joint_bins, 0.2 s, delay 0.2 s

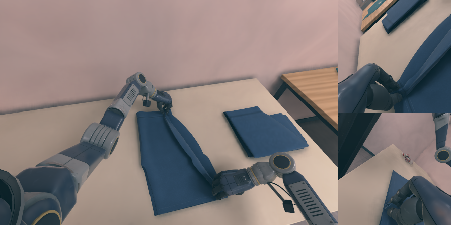R joints 92 39 -107 97 94 -91 -97, 268 -151 830, -12 33 -94, -31 88 35, 0, tips 14 35 125, 21 50 125, 6 51 127, -13 47 122, -28 49 109. L joints 8 56 -24 30 55 -72 -74, 641 109 828, 0 0 -100, -33 94 0, 0, tips 16 -39 125, 22 -54 127, 5 -53 125, -12 -47 122, -27 -49 109. Torso joints 606. Base. Head 8 50. Camera 110 10 1463, 64 9 -77, 14 -99 0

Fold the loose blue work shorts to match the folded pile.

128 128 128 128 128 128 128 63 125 89 141 130 159 135 128 152 132 129 147 128 128 144 128 128 128 128 128 128 128 128 64 125 169 142 129 97 134 128 106 132 128 113 127 128 112 128 128 128 128 128 128 128
